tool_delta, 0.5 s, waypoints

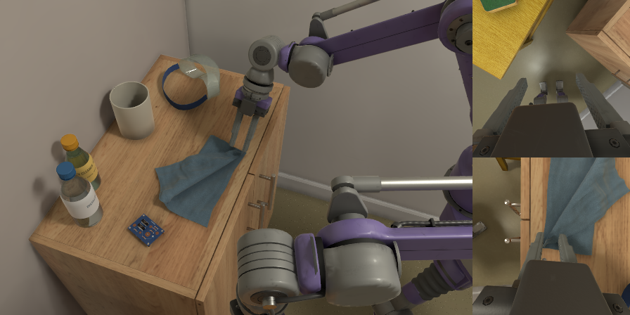R 14 833 690, -25 91 -33, -91 -10 40, 24. L 38 711 208, 0 100 0, -38 0 92, 80. Camera 1686, 1 79 61, 100 -1 0

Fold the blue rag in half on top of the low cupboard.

R554582521490481559500 L500500500
